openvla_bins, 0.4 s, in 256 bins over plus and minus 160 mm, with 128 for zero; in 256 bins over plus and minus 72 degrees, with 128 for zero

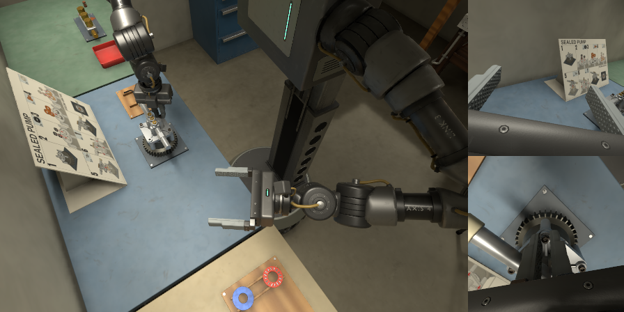R -256 -146 978, -1 53 85, 100 2 0, 12. L -35 86 613, -100 -3 9, 8 -81 58, 110. Base. Camera 868, 1 -54 -84

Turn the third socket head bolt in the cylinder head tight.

128 128 127 129 82 56 27 128 128 128 128 128 128 255 128 128 128
